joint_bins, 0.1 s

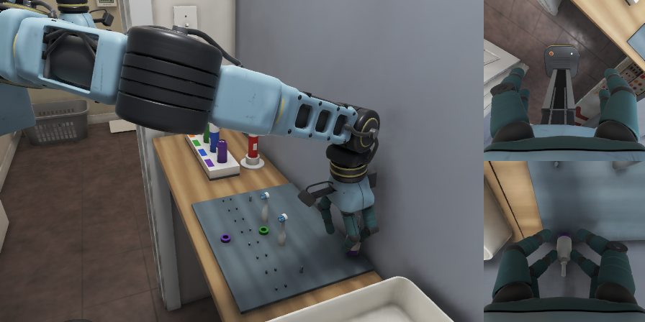R joints 70 97 -92 80 92 -60 -70, 357 -649 68, 12 -10 -99, 59 81 -1, 35, tips 19 -26 131, 19 26 131, -19 16 130, -19 -17 130. L joints 101 12 -79 116 -74 97 16, 283 -36 278, 0 0 -100, 0 -100 0, 112, tips 19 66 131, 19 -66 131, -19 -66 131, -19 66 131. Torso joints 767. Base. Camera -175 -763 494, 73 48 -48, 56 -83 2

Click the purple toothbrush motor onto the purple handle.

129 125 132 139 123 121 134 80 128 128 128 128 128 128 128 128 128 128 128 128 128 128 128 128 128 128 128 255 128 128 128 128 128 128 128 128 128 128 128 128 128 128 128 128
